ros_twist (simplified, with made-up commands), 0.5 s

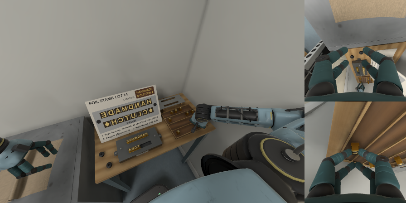R 309 -479 893, 18 -43 -88, 92 40 0, 10, tips 18 -13 130, 19 13 131, -19 6 129, -19 -7 129. L 420 263 1019, -8 -28 -96, 96 -27 0, 33, tips 19 25 131, 19 -24 131, -19 -24 131, -19 24 131. Base. Head -28 45. Camera 124 -39 1454, 62 -34 -71, -48 -88 0

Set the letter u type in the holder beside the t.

right_twist: {linear: {x: 0.019, y: 0.093, z: 0.087}, angular: {x: 0.19, y: 0.14, z: 0.63}}
right_gripper: {position: 0.000}
right_thumb: {thumb_x: 0.000, thumb_y: 0.018, thumb_z: -0.013}
right_index: {index_x: 0.000, index_y: -0.027, index_z: -0.021}
right_middle: {middle_x: 0.000, middle_y: -0.025, middle_z: -0.020}
right_ring: {ring_x: 0.000, ring_y: 0.024, ring_z: -0.020}
left_twist: {linear: {x: 0.000, y: 0.000, z: 0.000}, angular: {x: 0.00, y: 0.00, z: 0.00}}
left_gripper: {position: 0.033}
left_thumb: {thumb_x: 0.000, thumb_y: 0.000, thumb_z: 0.000}
left_index: {index_x: 0.000, index_y: 0.000, index_z: 0.000}
left_middle: {middle_x: 0.000, middle_y: 0.000, middle_z: 0.000}
left_ring: {ring_x: 0.000, ring_y: 0.000, ring_z: 0.000}
cmd_vel: {linear: {x: 0.000, y: 0.000}, angular: {z: 0.000}}
head: {pan: 0.00, tilt: 0.00}
